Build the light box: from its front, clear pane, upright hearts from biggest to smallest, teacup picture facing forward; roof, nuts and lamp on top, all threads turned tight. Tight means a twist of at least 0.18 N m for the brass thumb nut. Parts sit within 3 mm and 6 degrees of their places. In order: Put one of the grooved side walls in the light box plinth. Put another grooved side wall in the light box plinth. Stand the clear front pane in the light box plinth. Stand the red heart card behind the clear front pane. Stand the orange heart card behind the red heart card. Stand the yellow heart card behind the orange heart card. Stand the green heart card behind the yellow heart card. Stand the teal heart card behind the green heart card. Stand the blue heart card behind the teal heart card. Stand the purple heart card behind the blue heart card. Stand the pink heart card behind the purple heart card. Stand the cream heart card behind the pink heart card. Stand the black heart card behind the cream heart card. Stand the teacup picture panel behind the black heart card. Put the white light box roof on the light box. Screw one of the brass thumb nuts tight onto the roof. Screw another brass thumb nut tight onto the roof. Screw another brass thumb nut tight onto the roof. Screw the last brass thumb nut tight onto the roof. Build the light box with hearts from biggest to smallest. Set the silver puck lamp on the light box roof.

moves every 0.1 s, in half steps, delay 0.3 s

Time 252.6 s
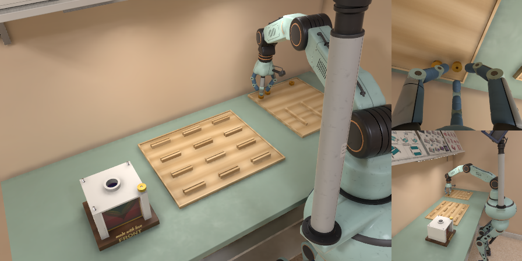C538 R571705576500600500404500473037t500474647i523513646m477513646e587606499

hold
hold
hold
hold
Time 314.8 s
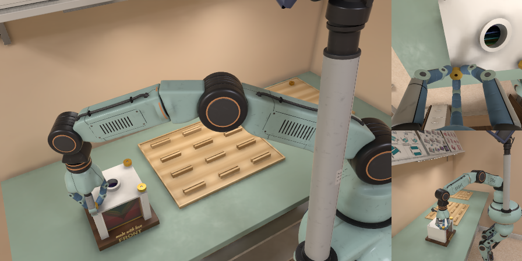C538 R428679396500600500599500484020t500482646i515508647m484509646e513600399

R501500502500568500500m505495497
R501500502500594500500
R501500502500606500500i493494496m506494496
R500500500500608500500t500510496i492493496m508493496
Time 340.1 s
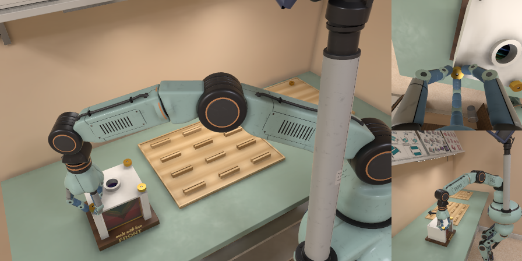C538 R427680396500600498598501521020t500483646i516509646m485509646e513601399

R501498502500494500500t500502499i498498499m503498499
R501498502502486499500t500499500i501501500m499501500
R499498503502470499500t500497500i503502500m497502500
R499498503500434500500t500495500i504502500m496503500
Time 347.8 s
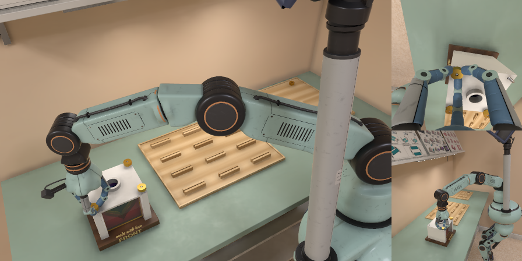C538 R428680396502600499490501599018t500483646i515509645m487510646e512603399

hold
hold
hold
hold
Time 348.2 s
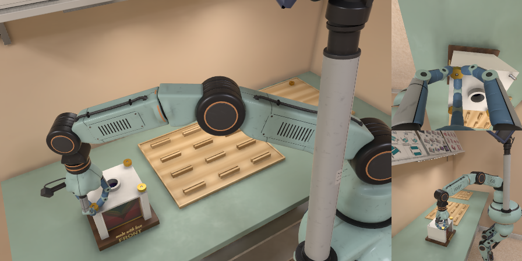C538 R428680396502600499491501600018t500483646i515509645m487510646e512603399

R500498500t500516491i480492489m518483487
Rt500506498i493497497m505493497
R500496500t500499500i501500500m499500500
R500492500t500497500i502502500m497501500
R503472501t500495500i503503500m495502500
R506450504500498500500t500493500i506504500m492503500
R518444521500494500500t500494500i505503501m493502500
R534450541500490500500
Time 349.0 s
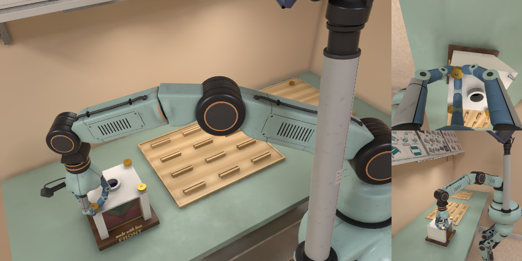C538 R428679396502600499491501600023t500480647i517510646m485511646e512602399

R551464564500482500500t500499500i502500501
R563480577500476500500
R569492583500472500500
R572502584502470499500m499500501
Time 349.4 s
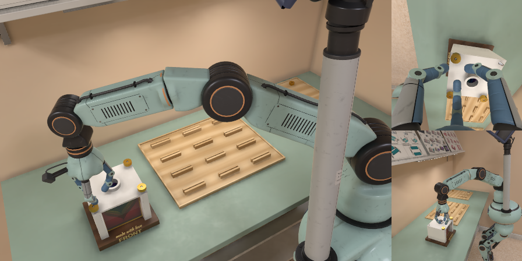C538 R432669401502600499487501599035t500474646i522513646m478513646e516593401

R569510583501468497500
R569514583499466498500
R569516583500466500500
R572518584502466499500
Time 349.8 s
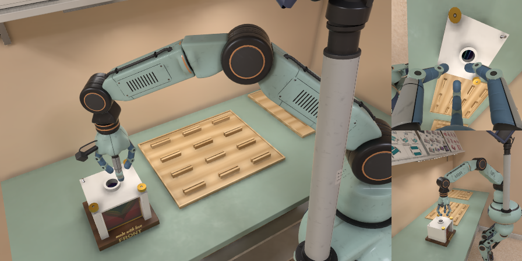C538 R446667418501600500468501595037t500474647i523513647m478513646e527577411

R571518582502464499500
R569520583500462500500
R568520581500460500500
R569520583501460497500
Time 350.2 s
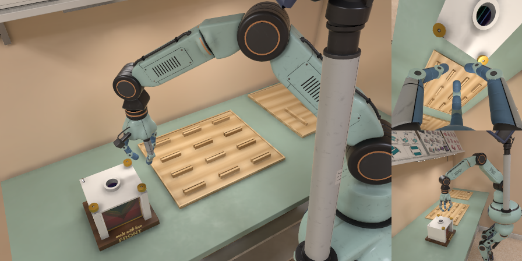C538 R461670436501600500445501583037t500474647i523513647m477513647e537570419

R569520583501460497500
R568520581502458499500
R568518581502458499500
R571520582500458500500
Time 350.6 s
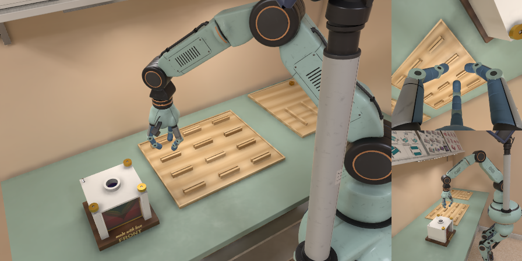C538 R477675454501600500423501563037t500474647i523513647m477513647e544566427

R569520583500458500500
R568520581502458499500
R568522581502456499500
R571522582502456499500
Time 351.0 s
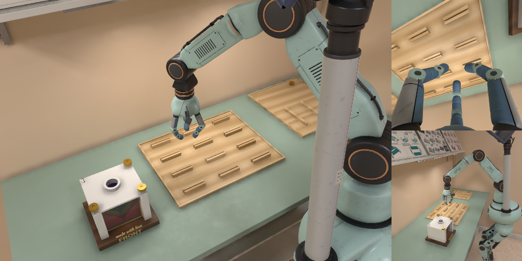C538 R494679475500600500405500533037t500474647i523513647m477513647e552566437

R568520581500458500500
R568520581499458498500
R571522582501458497500
R568524581502458499500
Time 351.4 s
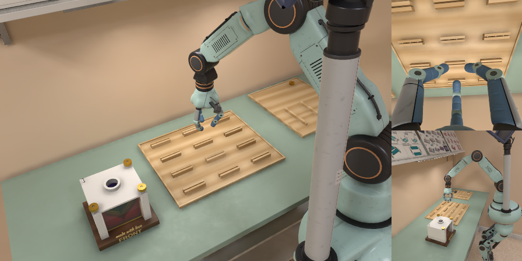C538 R507684490500600501400500505037t500474647i523513647m477513647e556567443

R568524581502458499500
R569522583502460499500
R568522581500462500500
R570522581500462500500
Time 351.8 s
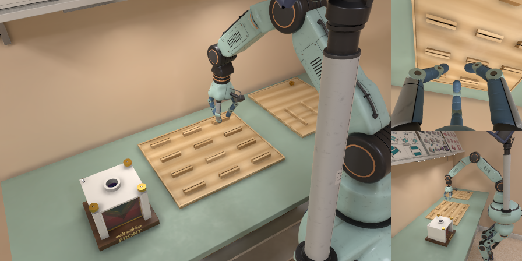C538 R522688508500600500404500474037t500474647i523513647m477513647e561572453

R570522581502462499500
R569524583502464499500
R568522581502466499500
R568522581502466499500
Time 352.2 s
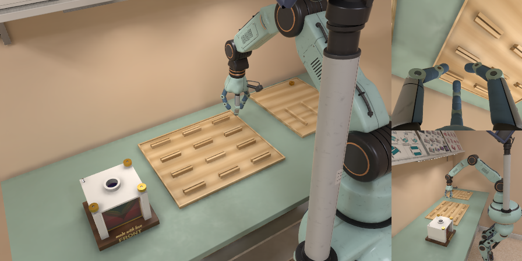C538 R537693526500600499415499447037t500474647i523513647m477513647e567579463

R568522581500468500500
R568524579500470500500
R570524581502472499500
R567522578502476499500
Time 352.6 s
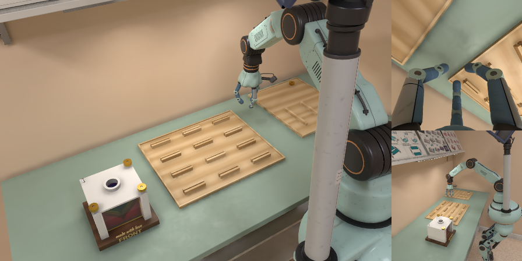C538 R554699546500600499435499424037t500474647i523513647m477513647e576594476

R557518566502480499500
R542514550502486499500
R522508526
R505502509502498499500
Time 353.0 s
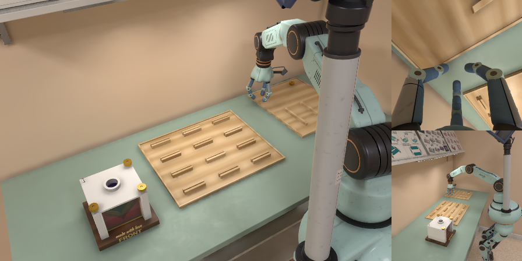C538 R567703561500600499450499414037t500474647i523513647m477513647e582608483

hold
hold
R500500500
B501497500
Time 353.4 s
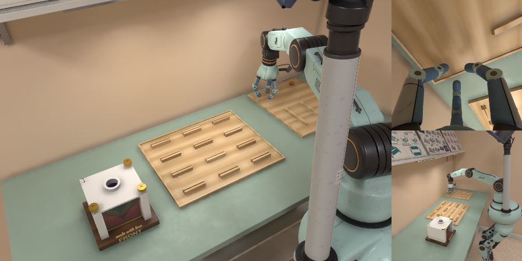C538 R573705568500600500456500410037t500474647i523513647m477513647e585618486

B502492500
B503487500
B504481500
B506476500
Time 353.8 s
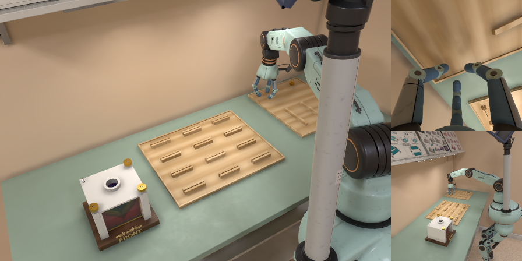C538 R573705569500600500456500410037t500474647i523513647m477513647e586617487

B507472500
B507469500
B508466500
B509465500
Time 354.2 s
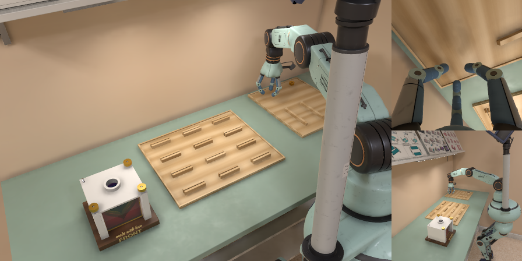C538 R579705574500600500456500410037t500474647i523513647m477513647e591617492

B509464500
B508464500
B508464500
B508466500
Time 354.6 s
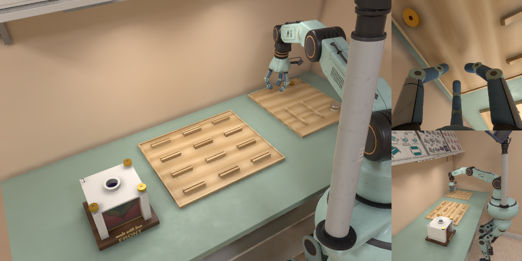C538 R591705585500600500456500410037t500474647i523513647m477513647e605617504

B508469500
B507473500
B506477500
B504482500
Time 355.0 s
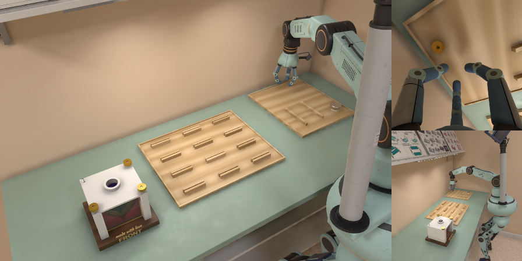C538 R603705596500600500456500410037t500474647i523513647m477513647e616617515

B503486499
B502492499
hold
hold
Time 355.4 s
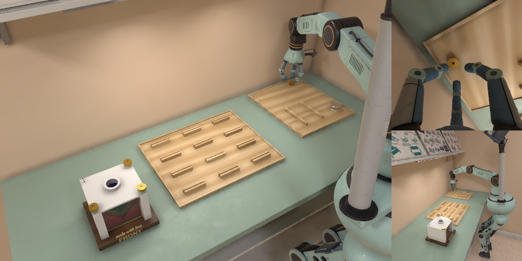C538 R610705603500600500456500410037t500474647i523513647m477513647e622618521

hold
hold
hold
hold
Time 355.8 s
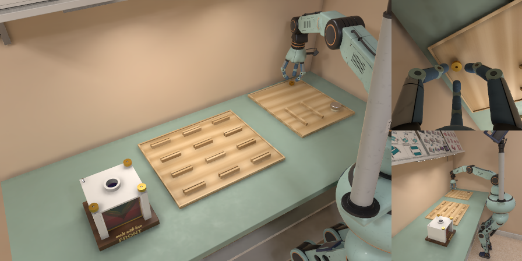C538 R611705603500600500455500410037t500474647i523513647m477513647e623617521

hold
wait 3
R500516500
R503532501
R501538502
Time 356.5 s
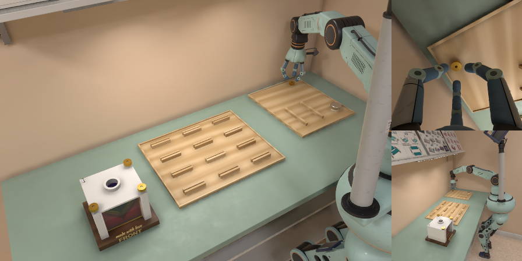C538 R611705604500600500455500411037t500474647i523513647m477513647e623617521

R500532500
R500520500
hold
hold
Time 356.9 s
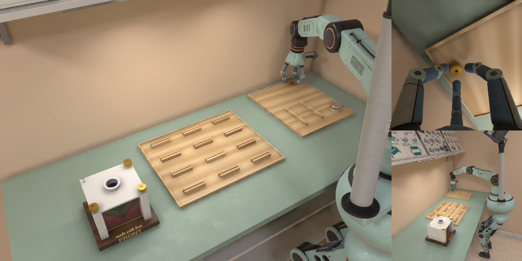C538 R611710604500600500455500411037t500474647i523513647m477513647e623621522

hold
Rt500505500i495497500m505497500
hold
Rt500505500i495497500m505497500
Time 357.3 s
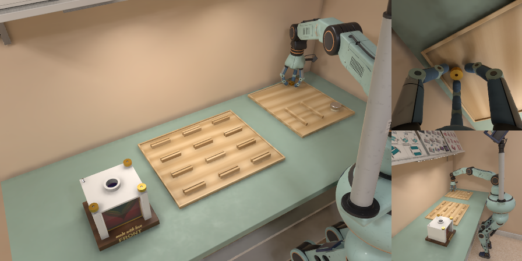C538 R611713604500600500455500411037t500474647i523513647m477513647e623623522

Rt500505500i495497500m505497500
Rt500505500i495497500m505497500
Rt500505500i495497500m505497500
Rt500501499i497499498m503498498
